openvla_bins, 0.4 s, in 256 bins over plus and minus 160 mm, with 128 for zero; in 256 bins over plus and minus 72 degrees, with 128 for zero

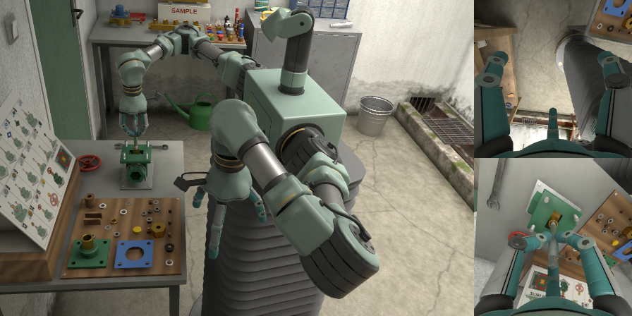R -351 -90 1446, -8 82 57, 13 58 -81, 5, tips 0 -11 146, 9 6 146, -9 6 146. L -26 132 860, -8 82 57, -73 -44 52, 142, tips 0 82 147, 71 -41 147, -71 -41 147. Base. Camera 967, 9 -81 -57

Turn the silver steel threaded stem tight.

128 128 128 126 146 141 32 128 128 128 128 128 128 128 128 128 128 128 128 128 128 128 255 128 128 128 128 128 128 128 128 128 128 128 128
